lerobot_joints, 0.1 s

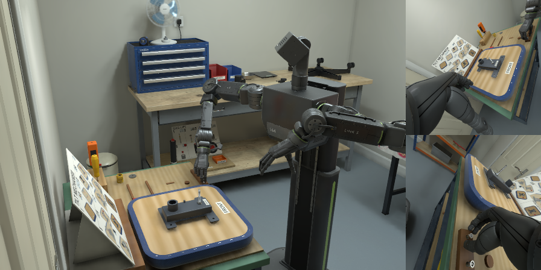R joints 82 90 -125 128 52 -21 8, 333 -287 43, 1 -2 -100, 71 71 -1, 20, tips 12 23 105, 20 56 105, 6 56 105, -8 33 56, -18 33 50. L joints 125 79 -109 123 104 -63 0, 430 251 330, 0 0 -100, -71 70 0, 81, tips 13 10 103, 18 -89 104, 3 -90 105, -11 -90 102, -24 -88 86. Torso joints 733. Base. Camera 1275 1001 890, -55 -75 -36, -81 59 -1
{"right_j1.pos": 81.5, "right_j2.pos": 89.8, "right_j3.pos": -125.2, "right_j4.pos": 127.9, "right_j5.pos": 52.5, "right_j6.pos": -20.8, "right_j7.pos": 7.7, "right_grip.pos": 25, "right_thumb_x.pos": 12.2, "right_thumb_y.pos": 23.3, "right_thumb_z.pos": 104.8, "right_index_x.pos": 19.5, "right_index_y.pos": 55.6, "right_index_z.pos": 105.1, "right_middle_x.pos": 5.6, "right_middle_y.pos": 55.8, "right_middle_z.pos": 105.2, "right_ring_x.pos": -8.1, "right_ring_y.pos": 33.5, "right_ring_z.pos": 55.6, "right_little_x.pos": -18.2, "right_little_y.pos": 33.0, "right_little_z.pos": 49.8, "left_j1.pos": 124.7, "left_j2.pos": 79.3, "left_j3.pos": -108.6, "left_j4.pos": 123.4, "left_j5.pos": 104.1, "left_j6.pos": -62.7, "left_j7.pos": -0.4, "left_grip.pos": 100, "left_thumb_x.pos": 12.6, "left_thumb_y.pos": 10.3, "left_thumb_z.pos": 103.3, "left_index_x.pos": 17.7, "left_index_y.pos": -89.1, "left_index_z.pos": 104.2, "left_middle_x.pos": 3.3, "left_middle_y.pos": -89.6, "left_middle_z.pos": 105.2, "left_ring_x.pos": -10.5, "left_ring_y.pos": -90.1, "left_ring_z.pos": 102.1, "left_little_x.pos": -23.6, "left_little_y.pos": -87.9, "left_little_z.pos": 85.7, "t1.pos": 732.8, "forward.pos": 0.0, "left.pos": 0.0, "turn_left.pos": 0.0}

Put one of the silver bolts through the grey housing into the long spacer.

{"right_j1.pos": 81.7, "right_j2.pos": 89.7, "right_j3.pos": -125.0, "right_j4.pos": 127.2, "right_j5.pos": 57.5, "right_j6.pos": -20.2, "right_j7.pos": 3.7, "right_grip.pos": 25, "right_thumb_x.pos": 12.1, "right_thumb_y.pos": 23.3, "right_thumb_z.pos": 104.8, "right_index_x.pos": 19.4, "right_index_y.pos": 55.9, "right_index_z.pos": 105.8, "right_middle_x.pos": 5.6, "right_middle_y.pos": 56.0, "right_middle_z.pos": 105.2, "right_ring_x.pos": -8.1, "right_ring_y.pos": 33.4, "right_ring_z.pos": 55.6, "right_little_x.pos": -18.0, "right_little_y.pos": 33.0, "right_little_z.pos": 49.9, "left_j1.pos": 124.7, "left_j2.pos": 79.3, "left_j3.pos": -108.6, "left_j4.pos": 123.4, "left_j5.pos": 104.1, "left_j6.pos": -62.7, "left_j7.pos": -0.4, "left_grip.pos": 100, "left_thumb_x.pos": 12.6, "left_thumb_y.pos": 10.3, "left_thumb_z.pos": 103.3, "left_index_x.pos": 17.7, "left_index_y.pos": -89.1, "left_index_z.pos": 104.2, "left_middle_x.pos": 3.3, "left_middle_y.pos": -89.6, "left_middle_z.pos": 105.2, "left_ring_x.pos": -10.5, "left_ring_y.pos": -90.1, "left_ring_z.pos": 102.1, "left_little_x.pos": -23.6, "left_little_y.pos": -87.9, "left_little_z.pos": 85.7, "t1.pos": 732.8, "forward.pos": 0.0, "left.pos": -0.1, "turn_left.pos": 0.0}
